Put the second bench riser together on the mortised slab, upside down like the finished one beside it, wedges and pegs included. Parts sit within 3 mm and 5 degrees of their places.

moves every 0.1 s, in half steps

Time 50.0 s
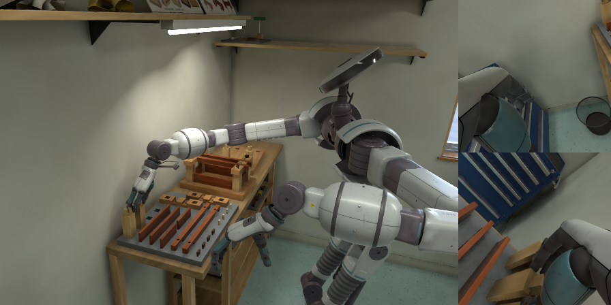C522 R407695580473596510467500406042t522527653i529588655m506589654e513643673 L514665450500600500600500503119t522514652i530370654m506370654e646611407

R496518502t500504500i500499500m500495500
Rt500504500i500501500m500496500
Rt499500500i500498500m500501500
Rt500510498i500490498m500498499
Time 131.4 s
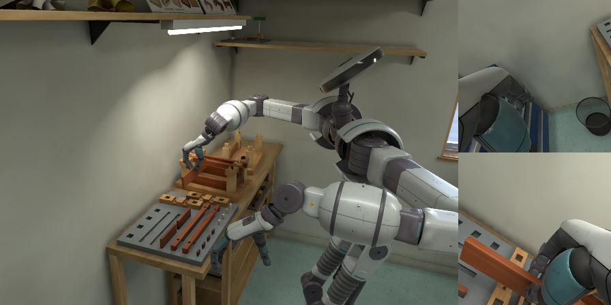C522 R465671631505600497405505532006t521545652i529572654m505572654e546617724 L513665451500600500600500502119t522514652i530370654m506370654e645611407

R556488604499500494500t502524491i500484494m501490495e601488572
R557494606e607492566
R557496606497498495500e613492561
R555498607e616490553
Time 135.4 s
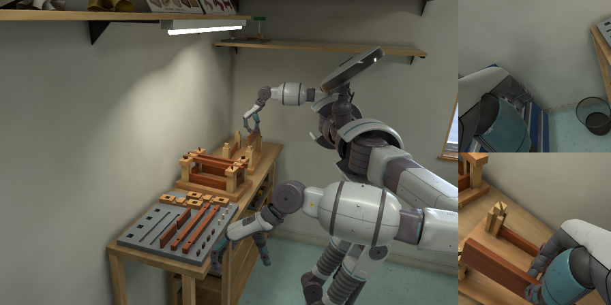C522 R545674781523597492407525527006t521545652i530571654m505571654e663608743 L513665451500600500600500502119t522514652i530370654m506370654e645611407

R500508500498496501500
R500514500
R500520500
R500530500
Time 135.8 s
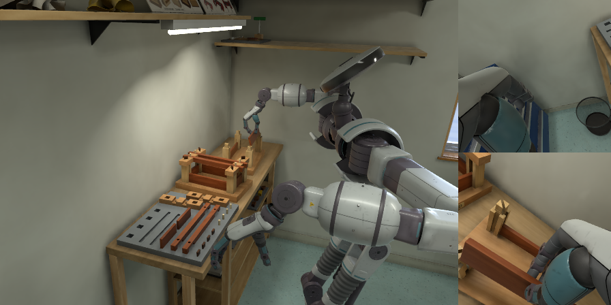C522 R545677781523597491406525525006t521545652i530571654m505571654e663608743 L513665451500600500600500502119t522514652i530370654m506370654e645611407

R500534500
R500526500
R498516501
R496508500
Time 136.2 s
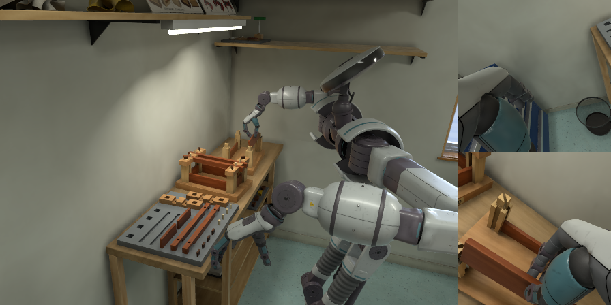C522 R544682781523597491406525525006t521545652i530571654m505571654e662608743 L513665451500600500600500502119t522514652i530370654m506370654e645611407

R494504501502500504500
R504502500505500515500e533514486
R516504497509500529500
R528506493511500537500
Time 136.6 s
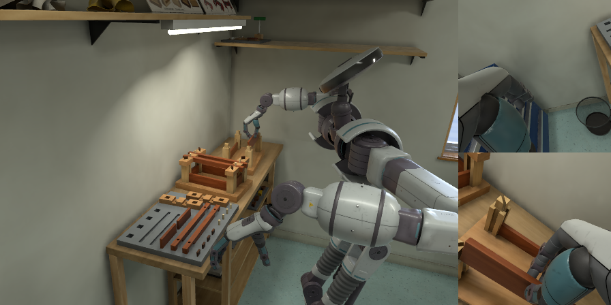C522 R544683781517598494405518525006t521545652i530571654m505571654e668611741 L513665451500600500600500502119t522514652i530370654m506370654e645611407

R528506493510500535500
R518506496507500523500
hold
hold
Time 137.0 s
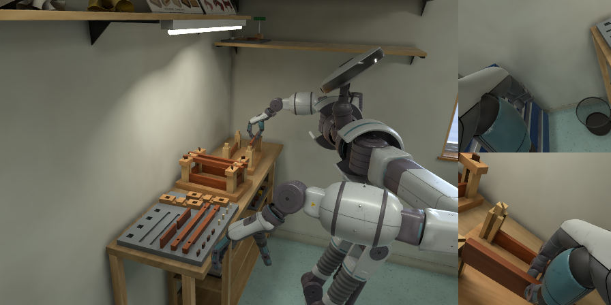C522 R547684780496600500403497526006t521545652i530571654m505571654e679614735 L514665451500600500600500502119t522514652i530370654m506370654e646611407

hold
hold
hold
R504522498499500503500
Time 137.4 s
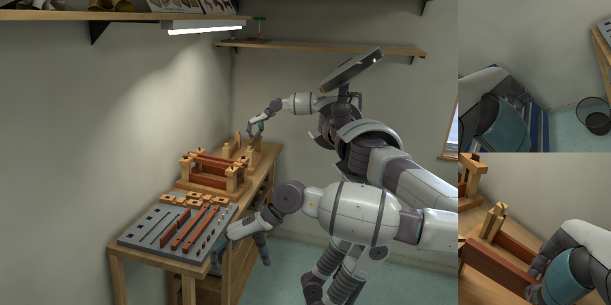C522 R547684780497600499403497526006t521545652i530571654m505571654e679614735 L513665451500600500600500502119t522514652i530370654m506370654e645611407

R501548497e500514500
R499570498501500502500e495518503
R497576499e489514505
R500582500e486512507
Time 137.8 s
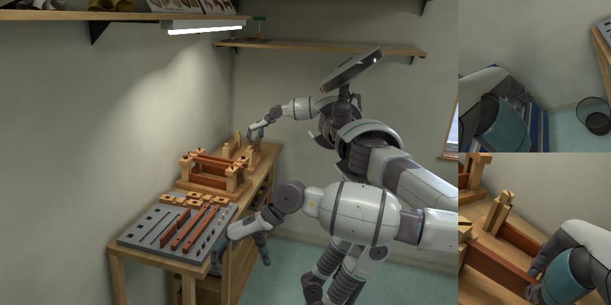C522 R547697779495600500403496526006t521545652i530571654m505571654e678617736 L513665451500600500600500502119t522514652i530370654m506370654e645611407

R500578500e484512508
R500558500e487510506
R500534500t502518494i500489496m501494498
Rt501506498i500496499m500498499
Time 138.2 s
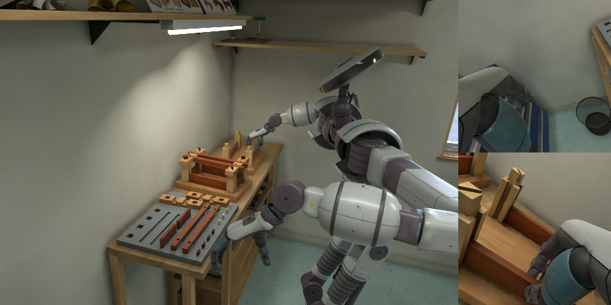C522 R547709779495600499403496526006t521545653i530571654m505571654e675619737 L513665451500600500600500502119t522514652i530370654m506370654e645611407

R500498500t500499500i500501500m500501500
hold
Ri500501500m500501500
Rt500500499i500501500m500501500
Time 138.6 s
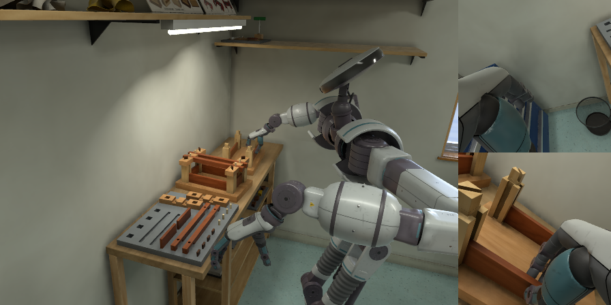C522 R547709779495600500403496526010t521542653i530573654m505573654e675618737 L513665451500600500600500502119t522514652i530370654m506370654e645611407

Rt500498500i500503500m500503500
Rt500495500i500505500m500506500
Rt500494500i500505500
Rt500496500i500503500
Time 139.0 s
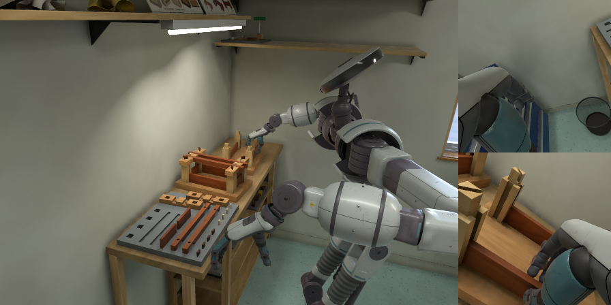C522 R547709779495600500403495526021t521537653i530578654m505578654e675618737 L513665451500600500600500502119t522514652i530370654m506370654e645611407

Rm501501500
hold
R502494499
R501468497
R499440489
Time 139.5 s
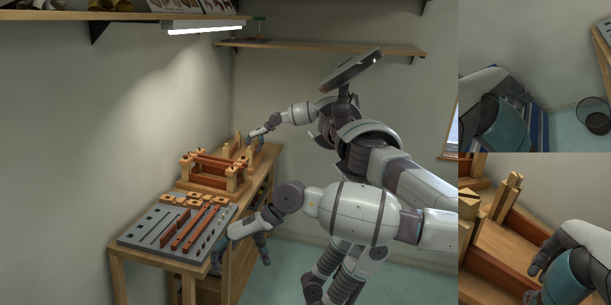C522 R547707779495600500403495526022t521536653i530579654m506579654e676618737 L513665451500600500600500502119t522514652i530370654m506370654e645611407

R485426465e514484493
R472428436502500499500e507484497
R459430420e498484501
R455434415501502497500e492484506
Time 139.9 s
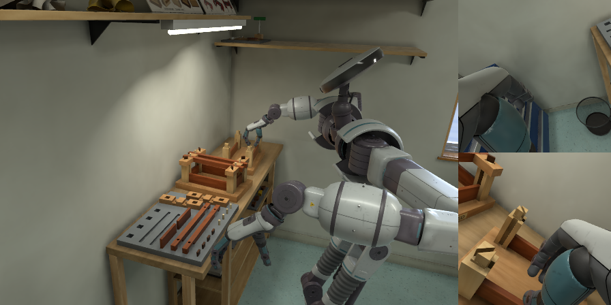C522 R542692768495600501404495526022t521536653i530579654m506579654e678614736 L513665451500600500600500502119t522514652i530370654m506370654e645611407

R454438413501502497500e486490509
R454438413e483494510
R456438412502500499500e475496512
R456436412502500499500e468496516
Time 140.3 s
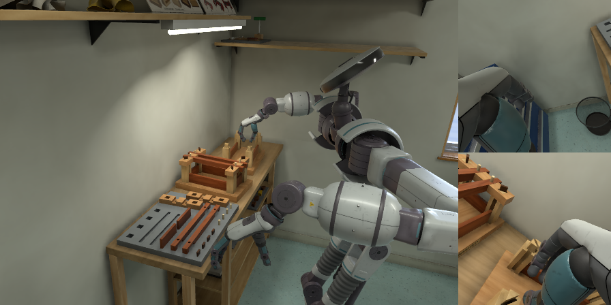C522 R532677748497600503404496527022t521536653i530579654m506579654e674613738 L513665451500600500600500502119t522514652i530370654m506370654e645611407

R455440411504500498500e460498519
R452444410e449498522
R451458406501502497500e437500526
R449468402501502497500e427500528
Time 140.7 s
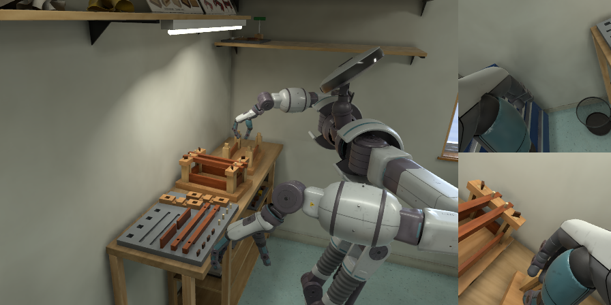C522 R523666730498600505404497528022t521536653i530579654m506579654e664612742 L513665451500600500600500502119t522514652i530370654m506370654e645611407

R448482396504502498500e416498529
R447488394504500498500e405496528
R449498394504500498500e397496525
R448498396504502498500e387498523
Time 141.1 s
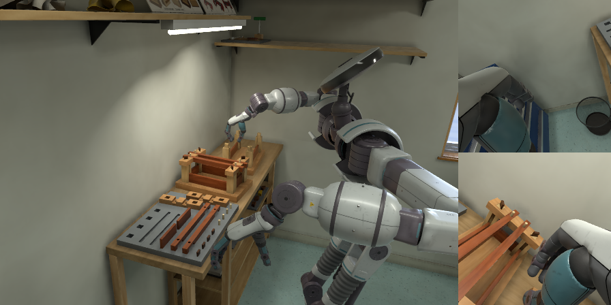C522 R514664711499600507404497529022t521536653i530579654m506579654e645612748 L513665451500600500600500502119t522514652i530370654m506370654e645611407

R447500394504502498500e376502519
R445496395504502498500
R449504394
R447500394504500498500
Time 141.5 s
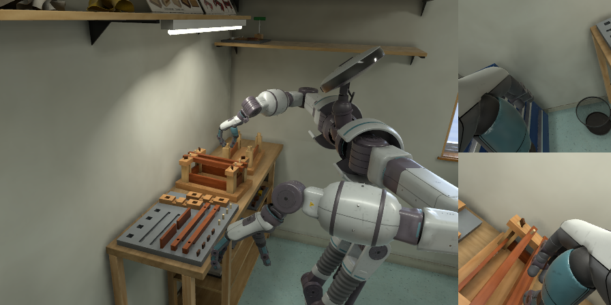C522 R502664687500599510405497530022t521536653i530579654m506579654e618611750 L513665451500600500600500502119t522514652i530370654m506370654e645611407

R447500394504500498500
R449500394504502498500
R448502396
R448500396503500496500
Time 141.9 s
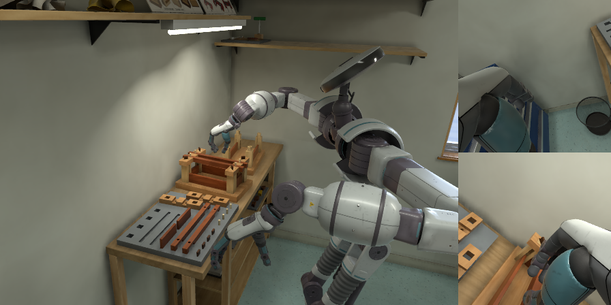C522 R491664666501599512405497531022t521536653i530579654m506579654e588611746 L513665451500600500600500502119t522514652i530370654m506370654e645611407

R448500396503500496500
R449502394504502498500e360496439
R451508397e374496436
R451514402504500498500e382500430
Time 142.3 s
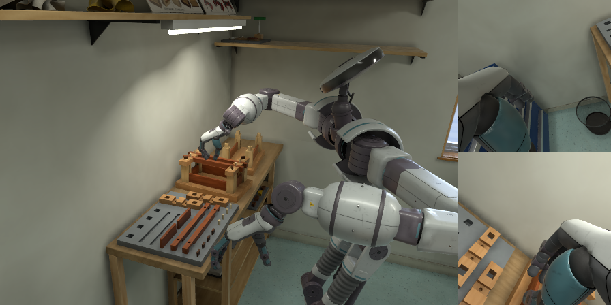C522 R481665645503599515405498532022t521536653i530579654m506579654e560611733 L513665451500600500600500502119t522514652i530370654m506370654e645611407

R453524407e395508428
R459538413502502499500e406516430
R463548422502502499500e422522433
R464550429e431522435
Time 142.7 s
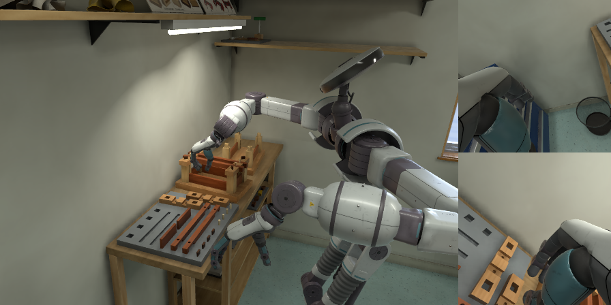C522 R472672627504599516406499533022t521536653i530579654m506579654e540613719 L513665451500600500600500502119t522514652i530370654m506370654e645611407

R465556432502500499500
R468560433
R465554432503500501500
R468558433e449528431
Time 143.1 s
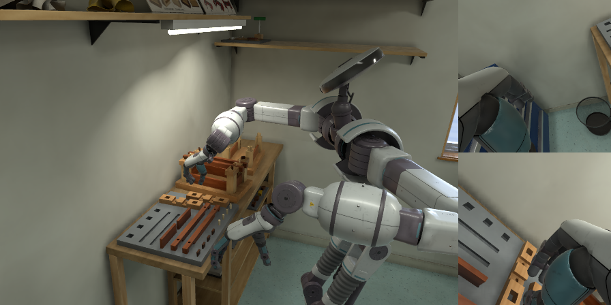C522 R465684613505598518406499533022t521536653i530579654m506579654e527619705 L513665451500600500600500502119t522514652i530370654m506370654e645611407

R467558431502500499500e452526432
R468558433e456528430
R466558434500502500500e459532429
R466556434501502502500
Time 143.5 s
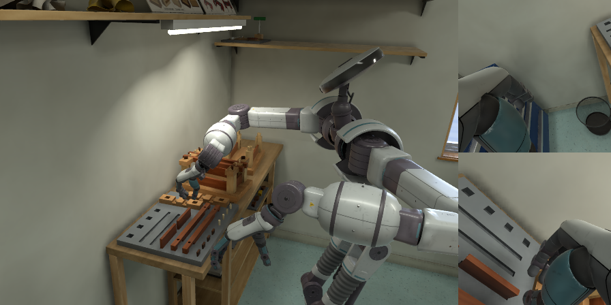C522 R458696600507598519406500534022t521536653i530579654m506579654e518625690 L513665451500600500600500502119t522514652i530370654m506370654e645611407

R466556434
R470556437502500499500
R481534460
R492512484
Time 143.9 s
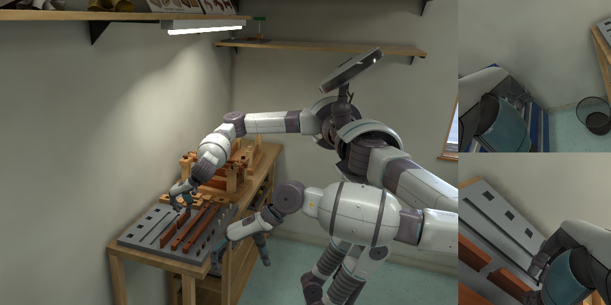C522 R453705589508598520406500534022t521536653i530579654m506579654e512632676 L513665451500600500600500502119t522514652i530370654m506370654e645611407

hold
hold
hold
hold
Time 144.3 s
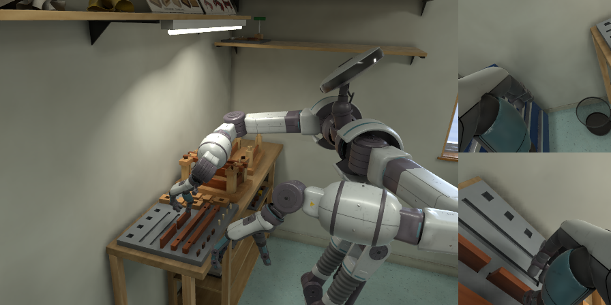C522 R453705589507598520406499534022t521536653i530579654m506579654e512632677 L513665451500600500600500502119t522514652i530370654m506370654e645611407

hold
R500502500
hold
hold
